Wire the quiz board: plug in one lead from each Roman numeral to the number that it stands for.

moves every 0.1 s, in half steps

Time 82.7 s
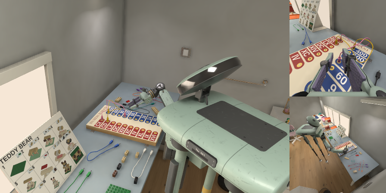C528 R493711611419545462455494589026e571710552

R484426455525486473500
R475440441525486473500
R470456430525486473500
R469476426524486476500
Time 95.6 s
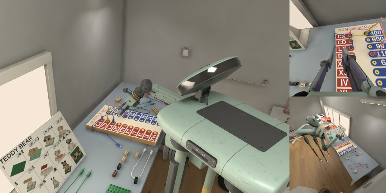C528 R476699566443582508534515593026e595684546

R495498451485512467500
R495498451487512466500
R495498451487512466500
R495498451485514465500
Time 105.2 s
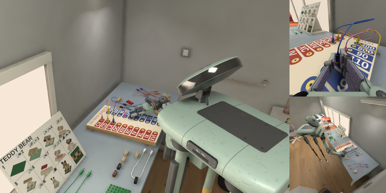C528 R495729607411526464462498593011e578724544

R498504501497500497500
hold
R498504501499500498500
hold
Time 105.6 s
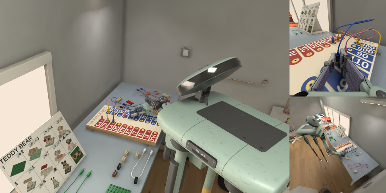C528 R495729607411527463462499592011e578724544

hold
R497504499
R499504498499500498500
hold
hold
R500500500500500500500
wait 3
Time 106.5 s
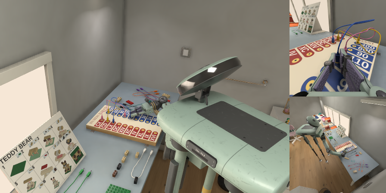C528 R495729607411527464462499592011e578724544

R500500500500500500515
hold
hold
hold
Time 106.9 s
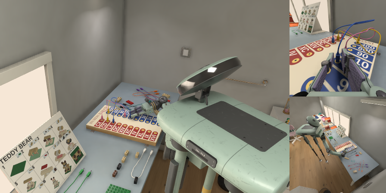C528 R495729607411527464462499592026e578724544

hold
hold
R505496503
R514484506499500498500
R528466510501498496500
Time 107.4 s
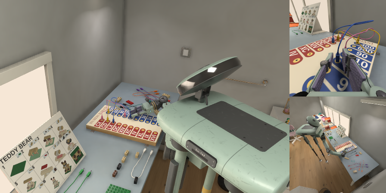C528 R496727608411527463462499592026e578723545

R539444511506494492500
R539426503513492488500
R517416482518490484500
R494420460517490482500
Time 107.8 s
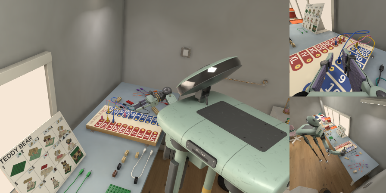C528 R503713607415537462457495590026e582713548

R475428439519488481500
R467446427518488484500
R461460414518488484500
R461478408517490482500
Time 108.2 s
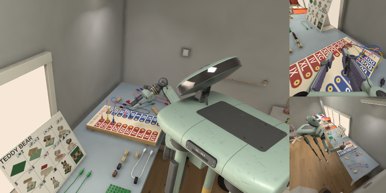C528 R497701593425553462449489585026e586708548

R460488406517488482500
R459494408518488484500
R458496406518488484500
R458498404518488484500
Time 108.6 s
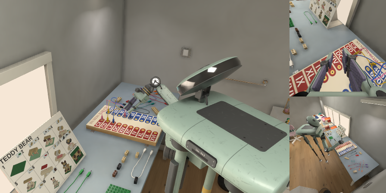C528 R489699575434566464442486580026e588705547

R458496406518488484500
R459498408517488482500
R460498406517488482500
R461496408518490484500
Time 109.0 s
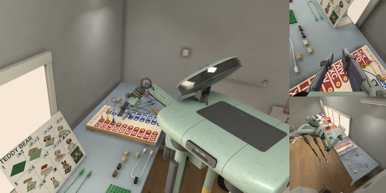C528 R479699553448580470432483572026e584698550

R459496408518490484500
R458496404517488482500
R458498406516488483500
R460498406518488484500
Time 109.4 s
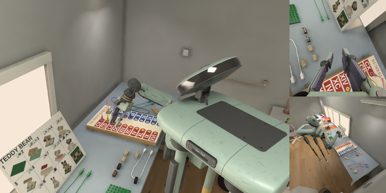C528 R470698533461589478425484564026e573685555

R460498406518490484500
R460498406517490482500
R458498406517490482500
R458496404518488484500
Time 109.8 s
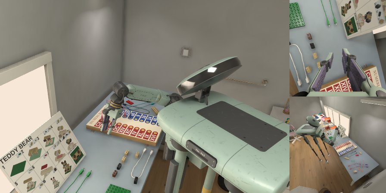C528 R461698513475596488418486556026e554670555

R458498404518488484500
R458502406518488484500
R460512406517490482500
R460526406517490482500
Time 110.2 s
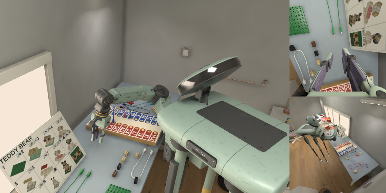C528 R452698493488599500412490547026e529656548

R462546413518490484500
R467564422518488484500
R473578435518488484500
R479582452516490484500
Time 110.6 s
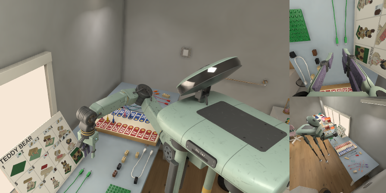C528 R445711476501599513408496539026e505652535

R485578467516490484500
R492568480515492487500
R497550490508494493500
R499532498
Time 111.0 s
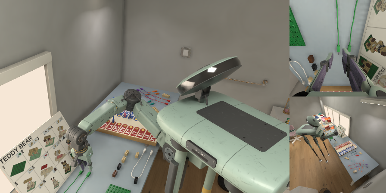C528 R443725471509597523406501533026e493656527

R501516502
R500506500500500500500
hold
hold
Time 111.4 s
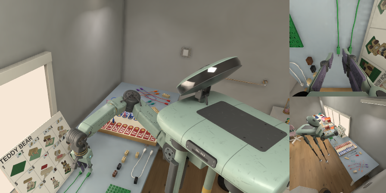C528 R443727471509597524406501533026e493657527

hold
R498524501501500502500
R496546499501502502500
R497550499
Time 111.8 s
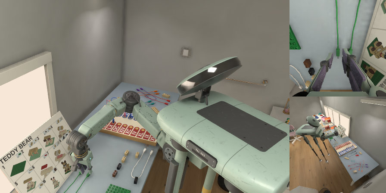C528 R443732471509597524406500533026e492659527

R500538500
R500522500501500502500
R500512500
hold
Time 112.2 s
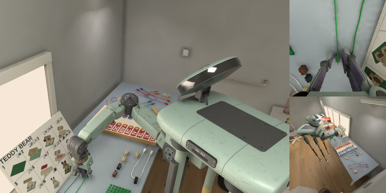C528 R443738471508597524406500534026e491662527

hold
R500500500500500500474
hold
hold
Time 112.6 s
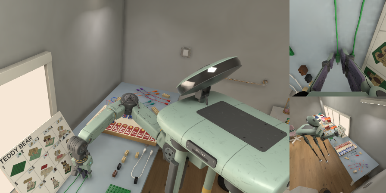C528 R443738471508597524406500534016e491662527

hold
hold
hold
hold
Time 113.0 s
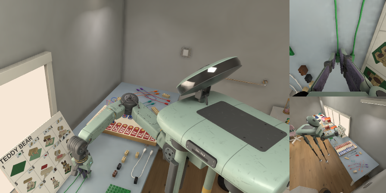C528 R443738471508597524406500534011e491662527

hold
R500498500
R500486500
R501472502498500501500
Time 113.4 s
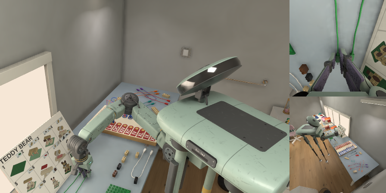C528 R443736471508597524406500534011e491662527

R500450506495504506500
R503432516490506509500
R505418528487508512500
R509414541484510516500
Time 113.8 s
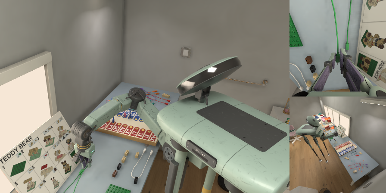C528 R443721475501599516408495538011e499656533

R509414556484510516500e584486553
R511414568484510516500
R512422578484510516500
R512430586484512516500
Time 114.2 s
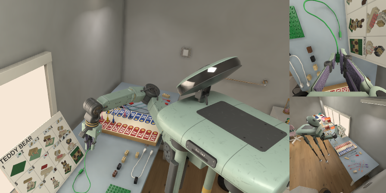C528 R446703490490599504412489546011e518654543

R513450588484512516500
R510470587484510516500
R511486589484510517500
R513496588484510517500
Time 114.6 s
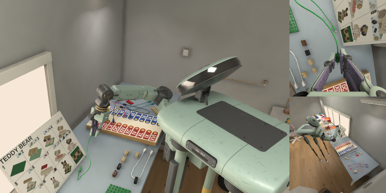C528 R448697509478597494418484555011e538660552

R512502584484510517500
R512504584484512516500
R512502586484512516500
R514502586484510516500
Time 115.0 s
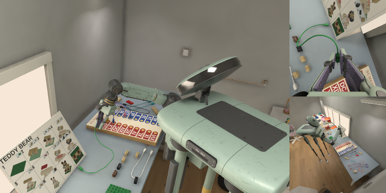C528 R451698527465592484424482563011e553671556

R512502586484510517500
R512502584484510517500
R512502586486512517500
R513502588484512517500
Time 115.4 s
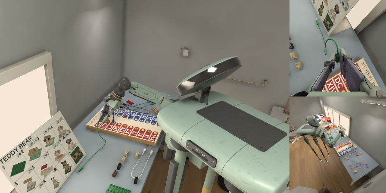C528 R454698545453585477432481570011e564682556

R512502586484510516500
R512502586484510516500
R512502584484510517500
R512502584484512517500
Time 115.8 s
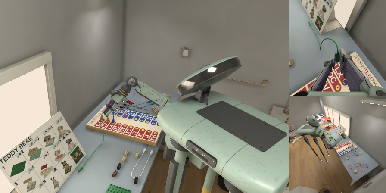C528 R457699563441575471439482577011e569691555

R512504586484512517500
R512504584484510517500
R512504584484510517500
R512502584484512516500
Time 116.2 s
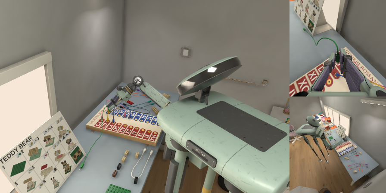C528 R459699581430563468447485584011e570698554

R512502584484512516500
R511502582484512517500
R511504582486512517500
R512506584484512517500
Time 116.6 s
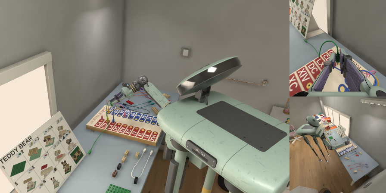C528 R462700599420550467456489589011e566701555

R512516578484510516500
R509528568484510516500
R508546558484512516500
R506562546486512517500
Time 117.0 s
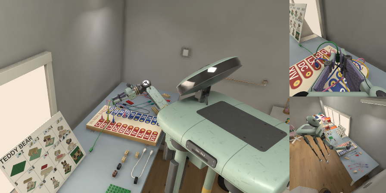C528 R464707613413536468464495593011e560703555

R503572530486512517500
R502570518486510515500
R503554510490506509500
R501536502
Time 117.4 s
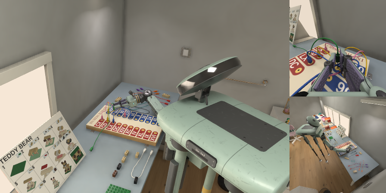C528 R465720617408525470469500595011e558713553

R499520498
R500510500500500500500
R500504500
hold
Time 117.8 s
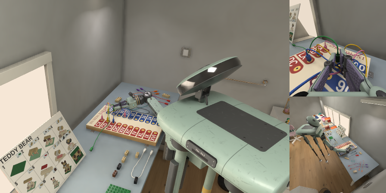C528 R465722616408525470469500595011e558714552

R500500500
hold
R500500500
R499504498
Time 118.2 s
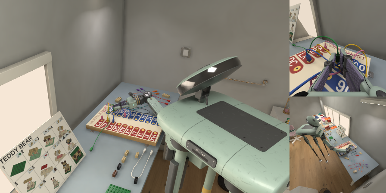C528 R465722616408525470469500595011e558714552

R499508498499500498500
R500510500
R500510500
R500512500
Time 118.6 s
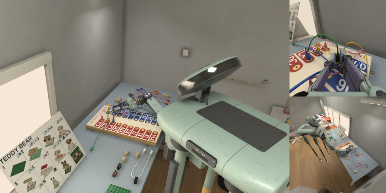C528 R465724616408526470469500595011e557714552

R500514500
R500514500
R497514499501500497500
R497516499501500496500
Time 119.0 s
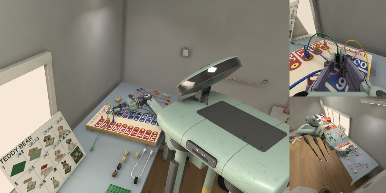C528 R465727616408526471470500595011e557715552

R497516499501500496500
R497518499501500496500
R497522499
R497526499500500494500
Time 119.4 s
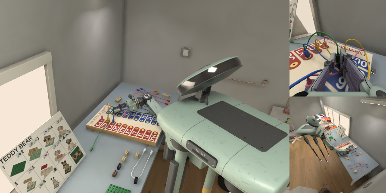C528 R465728616408527471470500595011e557716552

R497528499
R497526499502500493500
R496532499501498491500
R496536499
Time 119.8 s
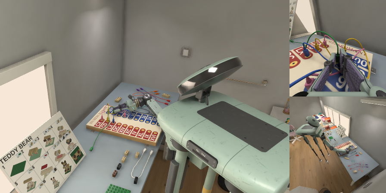C528 R465728616408528471469499595011e557716552

R495542497501500489500
R495546497
R493550498500500487500
R497506503500500500500
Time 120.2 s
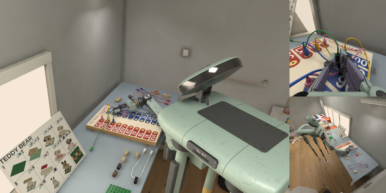C528 R465729616408529472470498595011e557716552

R498506501497500499500
hold
hold
hold
hold
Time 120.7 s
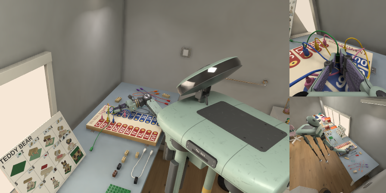C528 R465729616408528471470499595011e557716551

R497506499497500499500
R497504499
hold
hold
R500500500500500500500
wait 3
R500500500500500500515
hold
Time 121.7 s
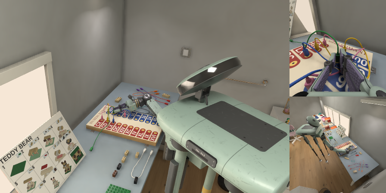C528 R465728616408529471470499595011e558716551

hold
hold
hold
hold
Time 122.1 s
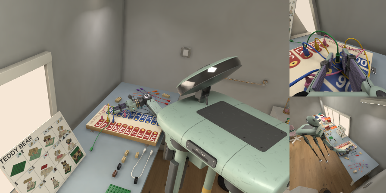C528 R465728616408528471470499595026e558716551

R503498501
R514486504497500499500
R530468508496504495500
R544444507493510490500
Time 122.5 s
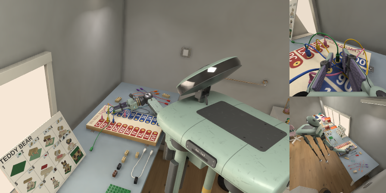C528 R468725617409529472471501596026e560714552

R542428500486518483500
R525418486483522478500
R505418469482524476500
R488428454480526477500
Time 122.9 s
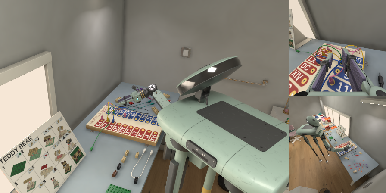C528 R473709615410540482487515598026e573709551

R480444443480526477500
R477464438480526477500
R475478432480526477500
R476490430480526477500
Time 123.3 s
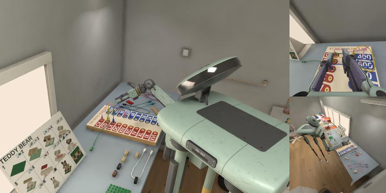C528 R468700602416554493510529595026e582702551

R477496432480526477500
R475498432480526477500
R475498432480524477500
R474496431480526477500
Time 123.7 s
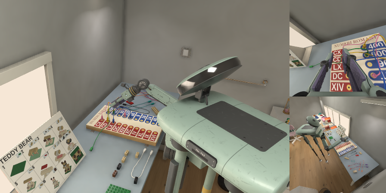C528 R463700587426567499533538587026e585690551

R475496432480526477500
R473496433480526477500
R473498433480526475500
R473498435480526475500
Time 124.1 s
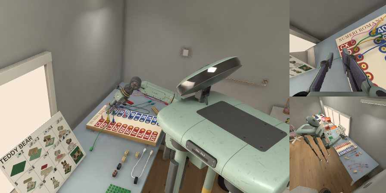C528 R457699573438579502555541572026e580676552

R473496433480526477500
R473496433482526476500
R475498434482526476500
R473498433480526477500
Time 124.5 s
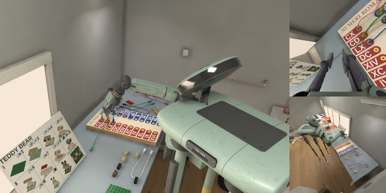C528 R452698559453588501575538554026e569663553

R473498433480526477500
R473498435480524475500
R473502435480524475500
R473512435480526477500
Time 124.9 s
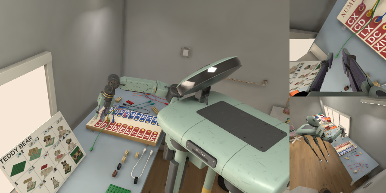C528 R446698545470595495589530534026e554654551

R474526437482526476500
R476546443482526476500
R478564448480526477500
R481580458480526477500
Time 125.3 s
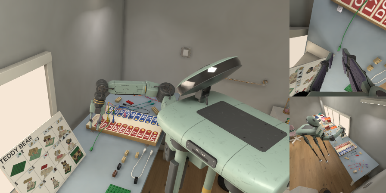C528 R441707532485598486598517512026e540654550

R487582471482524476500
R492580480483524478500
R495566489486520481500e468540504
R497548497491512490500e483534505
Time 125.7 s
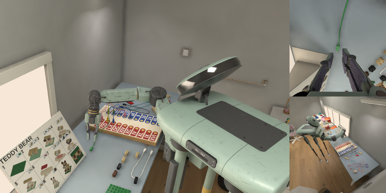C528 R438723528497597475600501494026e530661550

R499532498496506495500e493524504
R501516502e501510502
Re500502500
hold
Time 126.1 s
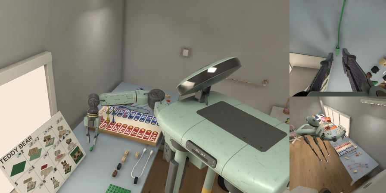C528 R438728528499596474600499491026e529665551

R500500500
hold
hold
R500522500501512502500
R500542500501524502500
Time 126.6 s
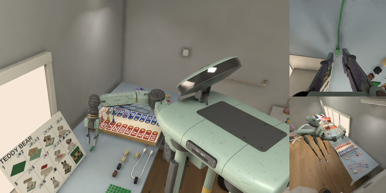C528 R438730527497597474599499488026e530665551

R500546500501518502500
R500536500
R500522500
R500512500
